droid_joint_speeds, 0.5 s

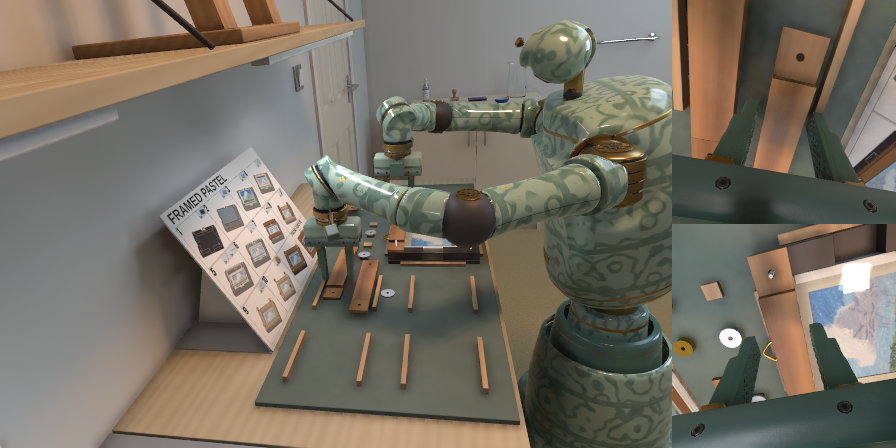R joints 109 5 -79 82 -133 126 123, 518 35 94, 1 2 -100, -100 -1 -1, 45. L joints 103 39 -82 72 127 -119 -17, 632 284 33, 0 0 -100, 100 -1 0, 44. Torso joints 191. Base. Camera 415 1149 531, 22 -89 -40, -98 -19 -10

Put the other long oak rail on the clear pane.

[0.00, 0.00, 0.00, 0.01, 0.00, 0.00, 0.01, 0.59, 0.05, 0.01, -0.01, 0.01, 0.06, -0.04, 0.03, 0.76, 0.000, 0.000, 0.000, 0.000]
